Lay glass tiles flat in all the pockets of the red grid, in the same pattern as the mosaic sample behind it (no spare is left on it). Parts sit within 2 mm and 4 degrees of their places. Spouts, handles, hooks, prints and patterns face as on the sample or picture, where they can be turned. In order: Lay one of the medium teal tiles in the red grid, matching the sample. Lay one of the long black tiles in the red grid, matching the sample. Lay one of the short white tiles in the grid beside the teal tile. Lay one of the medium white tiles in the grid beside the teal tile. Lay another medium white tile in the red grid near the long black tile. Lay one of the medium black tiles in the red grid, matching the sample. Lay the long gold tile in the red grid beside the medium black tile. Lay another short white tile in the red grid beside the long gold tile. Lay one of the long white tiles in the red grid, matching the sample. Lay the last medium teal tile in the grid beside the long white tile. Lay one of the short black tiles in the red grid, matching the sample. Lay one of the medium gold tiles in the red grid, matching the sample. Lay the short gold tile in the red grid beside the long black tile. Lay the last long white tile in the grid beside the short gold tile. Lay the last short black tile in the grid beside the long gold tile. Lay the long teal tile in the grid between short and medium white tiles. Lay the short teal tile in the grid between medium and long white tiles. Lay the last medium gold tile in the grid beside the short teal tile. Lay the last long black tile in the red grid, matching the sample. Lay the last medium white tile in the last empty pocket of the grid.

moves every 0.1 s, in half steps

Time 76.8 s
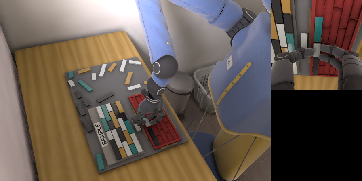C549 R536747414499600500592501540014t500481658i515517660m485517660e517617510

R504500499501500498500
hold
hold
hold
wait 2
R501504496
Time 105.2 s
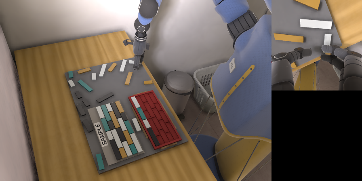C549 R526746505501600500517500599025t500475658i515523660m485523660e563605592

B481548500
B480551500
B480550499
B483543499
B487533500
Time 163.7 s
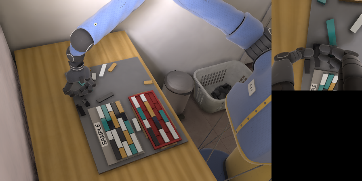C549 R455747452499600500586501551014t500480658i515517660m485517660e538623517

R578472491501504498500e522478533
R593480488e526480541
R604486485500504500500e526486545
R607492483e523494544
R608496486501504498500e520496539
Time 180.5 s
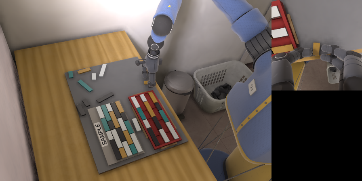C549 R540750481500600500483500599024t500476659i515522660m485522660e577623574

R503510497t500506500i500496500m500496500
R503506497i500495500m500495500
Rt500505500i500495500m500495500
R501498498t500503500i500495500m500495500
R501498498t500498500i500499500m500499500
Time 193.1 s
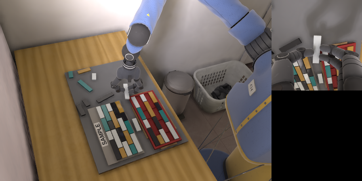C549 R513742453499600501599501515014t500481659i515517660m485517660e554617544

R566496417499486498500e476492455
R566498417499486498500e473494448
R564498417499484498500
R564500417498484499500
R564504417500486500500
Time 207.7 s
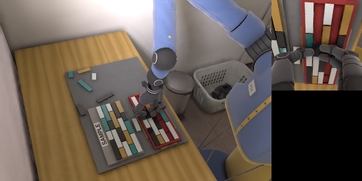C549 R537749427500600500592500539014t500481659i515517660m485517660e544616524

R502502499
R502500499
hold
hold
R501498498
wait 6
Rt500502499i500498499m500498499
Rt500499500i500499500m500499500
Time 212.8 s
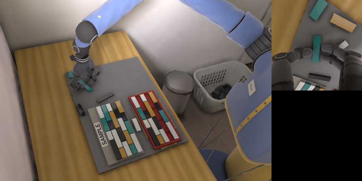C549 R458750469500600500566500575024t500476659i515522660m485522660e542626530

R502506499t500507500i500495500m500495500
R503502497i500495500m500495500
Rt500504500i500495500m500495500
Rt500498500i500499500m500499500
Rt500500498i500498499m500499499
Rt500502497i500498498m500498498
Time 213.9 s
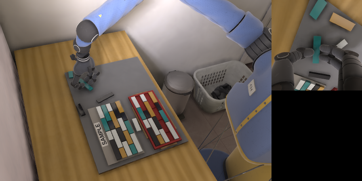C549 R459748468500600500567500574014t500481659i515517660m485517660e543625531

R553468482500510500500
R574472474500512500500
R588480469500514500500e521488529
R597488466501516498500
R602492463499518498500
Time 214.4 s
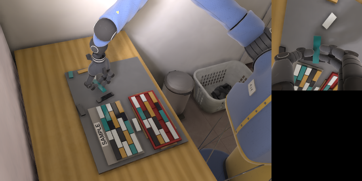C549 R477743462499600500574501567014t500481659i515517660m485517660e549620538

R602496465499518498500
R602498465501516498500e511502520
R602500465501516498500e509498513
R600500463499518498500e505502510
R602504465499518498500e504506509
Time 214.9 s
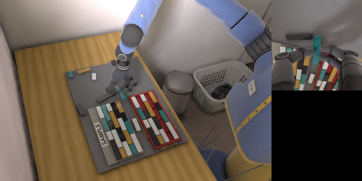C549 R506743452499600500585501553014t500481659i515517660m485517660e552620544

R597508468501516498500
R588512469501514498500
R574514474499512498500
R556514479499510498500t500505497i500496498m500497499
R535512487
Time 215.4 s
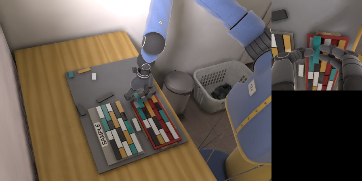C549 R528746445499600500591501541014t500481659i515517660m485517660e551622543

R521508492501502498500e497504497
hold
hold
hold
hold
hold
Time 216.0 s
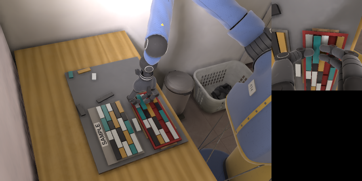C549 R530748444500600500591500540014t500481659i515517660m485517660e551622542

hold
R501500498500502500500
R500502500
R500504500500502500500
R502504499
R502502499
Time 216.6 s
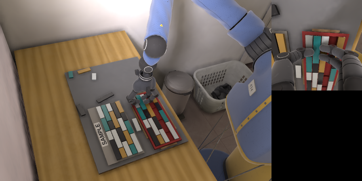C549 R530749444500600500592500539014t500481659i515517660m485517660e550623543

R502500499
hold
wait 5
Rt500502499i500498499m500498500
Rt500501500i500499500m500499500
Rt500498500i500502500m500502500
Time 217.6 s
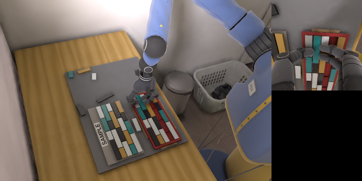C549 R530749445500600500592500539014t500480659i515517660m485517660e550623543

hold
Ri500503500
hold
R501494498t500497500i500504500m500504500
R501484498
R496474501
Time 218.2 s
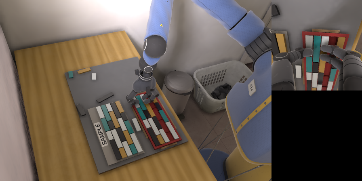C549 R530748444500600500592500539022t500477659i515522661m485521660e551622543

R483468508
R462472516500502500500
R440482526e511498514
R422492533500504500500e507502512
R410496536e502508509
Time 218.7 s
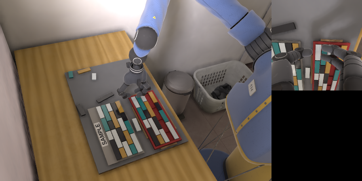C549 R517743450500600499593500537024t500476659i515523661m485522660e553620546

R407498540501504502500e498512506
R404498543501504502500e496512501
R405496541501504502500e493510496
R405496541501504502500e488510490
R405498541501504502500e486510485
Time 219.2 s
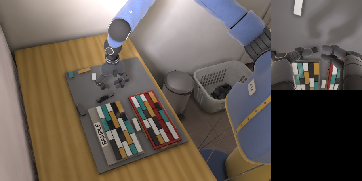C549 R490743462501600500594499534024t500476659i515523661m485522660e552622545

R405498541501504502500e485508481
R404496543501504502500
R403494540501504502500
R405498541501504502500
R404502543501504502500
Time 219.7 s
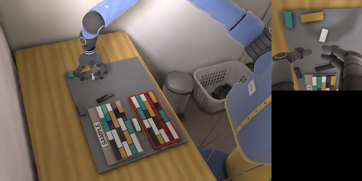C549 R463743474501600500595499531024t500476659i515523661m485522660e547625538

R407504540501504502500
R410508536501504502500e468522451
R425512530e468524451
R439512524501502502500e474526459
R460512517
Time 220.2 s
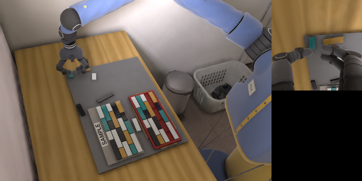C549 R441746485501600499596499528024t500476659i515523661m485522660e539630526

R479508508501502502500
R491502504
hold
hold
hold
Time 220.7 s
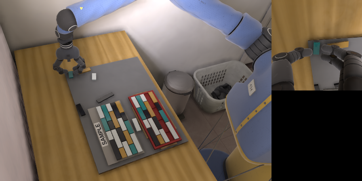C549 R437747486500600500596500527024t500476659i515523661m485522660e537632524

hold
hold
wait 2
R502506499
R502514499
R502516499
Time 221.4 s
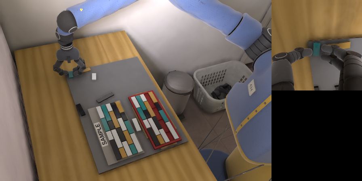C549 R437750486500600500596500527024t500476659i515523661m485522660e537633524

R502512499t500506500i500495500m500495500
R502506499t500507500
Ri500494500m500495500
Rt500504500i500494500m500495500
Rt500499499i500499499m500499499
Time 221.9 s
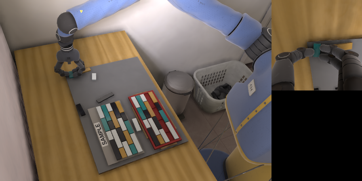C549 R437751486500600500596500527014t500481660i515517661m485518661e537634525

Rt500501497i500498498m500498498
Rt500503497m500498498
Rt500505498i500497499m500497499
R502488499t500505498
R505478497
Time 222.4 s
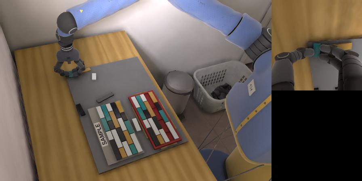C549 R437751486500600500596500527014t500481659i515518660m485518660e537634525

R516470488i500496498
R530466477500498500500m500496498
R550466465
R568472453500498500500
R583480445500496500500
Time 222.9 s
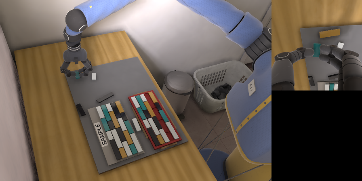C549 R449743478499600500596501528014t500481659i515518660m485518660e541628530

R591488439e518484524
R594492434501498498500
R594496434501498498500
R594498436499496498500
R591498437499496498500
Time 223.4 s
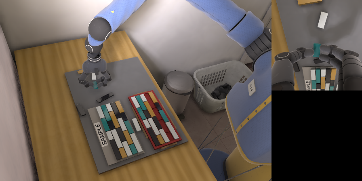C549 R474742461499600500595501531014t500481659i515518660m485518660e546624536

R594498436e502496501
R594498434501498498500e499494496
R594498436501496498500e496498493
R594500436499496498500e495500490
R592500435e493500488
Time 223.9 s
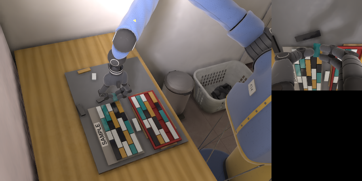C549 R499742443499600500594501534014t500481659i515518660m485518660e546621535

R592498435499498498500e490500478
R592498433501496498500e487498473
R594498434e484500468
R592498435499496498500e485500466
R594500436e484498462
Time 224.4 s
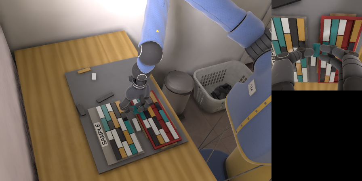C549 R524742426499600500593501536014t500481659i515518660m485518660e543619527

R592498435e482498453
R592498435501498498500e480496446
R592502435501496498500e478500439
R592506435500496500500e477504437
R589508438e478506433
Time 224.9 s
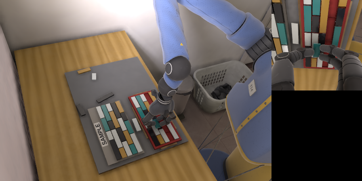C549 R549744409499600500592501539014t500481659i515518660m485518660e538617509

R581510444499498498500e482506434
R566514453499496498500
R550516465
R533512478
R518506487
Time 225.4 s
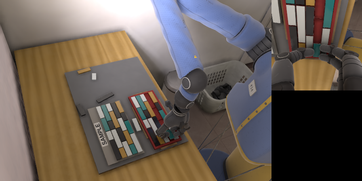C549 R562747399500600500592500540014t500481659i515518660m485518660e533619494

R508502494
hold
hold
hold
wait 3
R501498496500502500500
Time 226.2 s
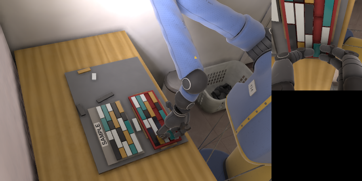C549 R563748399500600500591500540014t500481659i515518660m485518660e533620493

R500500494500504500500
hold
R501502496
R501502498
R501504498
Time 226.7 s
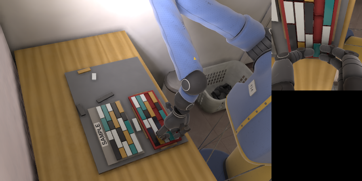C549 R563748398500600500592500539014t500481659i515518660m485518660e533620493

hold
hold
hold
R502500499
hold
hold
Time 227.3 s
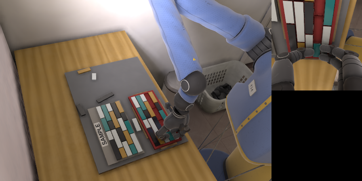C549 R563749398500600500592500539014t500481659i515518660m485518660e532621493

hold
Rt500502499i500498499m500498499
Rt500501500i500499500m500499500
Rt500498500i500502500m500502500
hold
Rt500498500
hold
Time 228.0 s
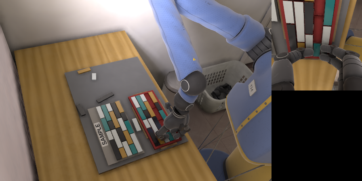C549 R563749398500600500592500539018t500479659i515519660m485519660e532621493

R503492497t500497500i500504500m500503500
R503484497i500503500m500503500
R497476503500504500500
R486468513500508500500
R469472528500512500500
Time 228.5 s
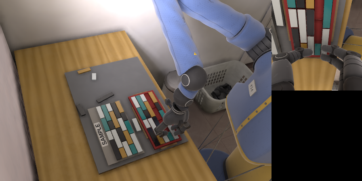C549 R560744400500600500594500535023t500477659i515522661m485522660e534618496

R452484542502518501500e515494565
R436492554502524501500e516504573
R428496562500528500500e520508587
R424498567500530500500
R424496567501530502500
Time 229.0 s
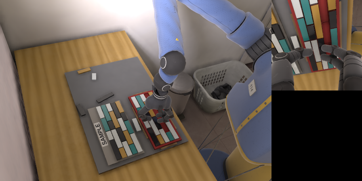C549 R541743417501600499599499511023t500477659i515522661m485522660e539619517

R425496566501530502500
R425498566501530502500
R424498567501530502500e522512559
R422498567502530501500e522510554
R422496567502530501500e523506550
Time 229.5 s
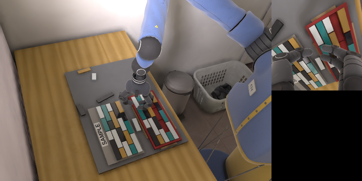C549 R520743436501600500598499483023t500477659i515522661m485522660e545622534

R424498567501532502500e527482535
R424496567501532502500e525478528
R422494567501530502500e518498530
R422496567501530502500e512514531
R422498567501530502500e509518528
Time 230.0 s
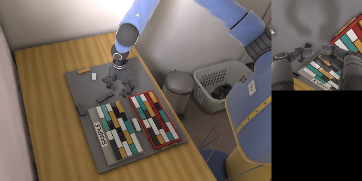C549 R498742455500600500589500455023t500477659i515522661m485522660e551621543

R425498566501530502500e505518520
R424498567502530501500e504514516
R424496567501530502500e501514511
R422496567501530502500e498516508
R424498567501530502500e493520502
